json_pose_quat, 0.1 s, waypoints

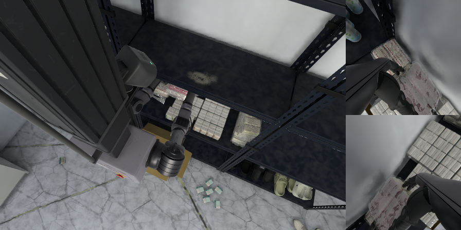R 675 -92 893, 13 87 -48, 21 -50 -84, 96, tips 15 -12 123, 26 103 125, 5 105 125, -11 40 66, -27 37 59. L 676 25 889, 15 -79 -60, -19 -62 76, 96, tips 15 12 123, 26 -106 124, 5 -106 124, -11 -40 66, -27 -38 59. Base. Camera -137 -283 2152, 40 14 -91, 41 -91 3
{"right": {"position": [0.675, -0.092, 0.893], "rotation": [0.497, -0.859, -0.061, -0.109], "gripper": 0.096, "thumb": [0.015, -0.012, 0.123], "index": [0.026, 0.103, 0.125], "middle": [0.005, 0.105, 0.125], "ring": [-0.011, 0.040, 0.066], "little": [-0.027, 0.037, 0.059]}, "left": {"position": [0.676, 0.025, 0.889], "rotation": [0.435, 0.892, -0.054, 0.113], "gripper": 0.096, "thumb": [0.015, 0.012, 0.123], "index": [0.026, -0.106, 0.124], "middle": [0.005, -0.106, 0.124], "ring": [-0.011, -0.040, 0.066], "little": [-0.027, -0.038, 0.059]}, "base": [0.000, 0.000, 0.000]}

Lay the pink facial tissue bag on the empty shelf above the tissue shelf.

{"right": {"position": [0.675, -0.088, 0.894], "rotation": [0.505, -0.853, -0.066, -0.112], "gripper": 0.086, "index": [0.025, 0.096, 0.127], "middle": [0.005, 0.096, 0.127], "ring": [-0.011, 0.040, 0.067], "little": [-0.027, 0.038, 0.059]}, "left": {"position": [0.676, 0.021, 0.891], "rotation": [0.438, 0.890, -0.057, 0.116], "gripper": 0.088, "index": [0.025, -0.101, 0.126], "middle": [0.005, -0.099, 0.125]}, "base": [-0.003, 0.000, 0.000]}
